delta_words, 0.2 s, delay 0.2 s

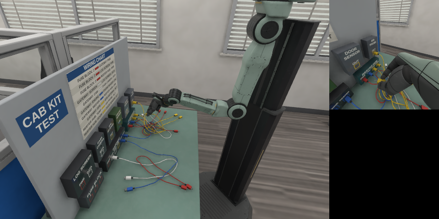R -80 633 969, -55 83 -6, -8 2 100, 2, tips 21 40 149, 22 68 150, 8 54 75, -13 52 67. Base. Camera 816, 2 53 85, 100 -4 0

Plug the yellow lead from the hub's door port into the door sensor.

R left 44 up 2 away 16 tipaway 1 cw 12 tipleft 2 close 2t507538483i507462480m500500500r500500500 B500500500
